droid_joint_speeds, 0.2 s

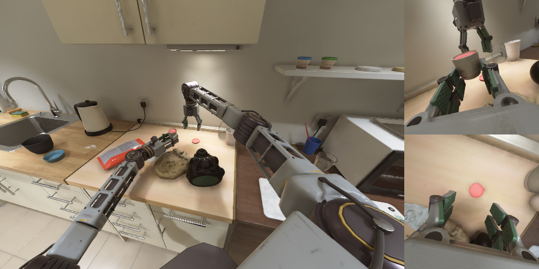R joints 84 32 -66 45 -110 100 -126, 757 -392 1042, 1 -1 -100, -71 -70 0, 74. L joints 51 -3 -50 54 -60 29 -83, 732 -247 1025, 36 -93 0, -93 -36 0, 41. Torso joints 363. Camera 104 -50 1467, 70 -45 -55, -53 -85 0

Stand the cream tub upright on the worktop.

[0.22, -0.09, 0.03, 0.22, 0.05, 0.30, 0.47, 0.34, 0.00, 0.00, 0.00, 0.00, 0.00, 0.00, 0.00, 0.71, 0.000]
